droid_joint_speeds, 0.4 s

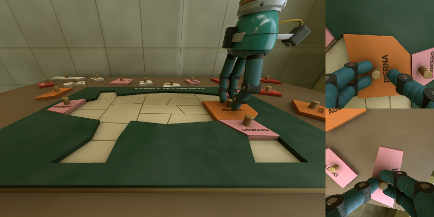R joints 101 123 -89 121 -76 77 -88, 330 -476 78, -1 0 -100, 29 -96 -1, 2, tips 0 -9 145, 12 8 147, -12 11 147. L joints 116 14 -80 78 94 -84 80, 418 -156 37, 0 -2 -100, -99 15 0, 21, tips 0 19 146, 12 -18 147, -12 -18 147. Torso joints 426. Base. Head 0 28. Camera 193 0 133, 88 0 -47, 0 -100 0

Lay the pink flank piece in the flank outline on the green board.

[0.09, 0.00, -0.07, 0.00, -0.02, 0.02, 0.01, 1.00, 0.000, 0.000, 0.000, 0.000, 0.000, 0.000, 0.000, 0.000, 0.000, 0.14, 0.02, 0.11, -0.05, 0.11, -0.17, -0.02, 0.83, 0.000, 0.000, 0.000, 0.000, 0.000, 0.000, 0.000, 0.000, 0.000, 0.000, 0.000, 0.000, 0.000, 0.00, 0.00]
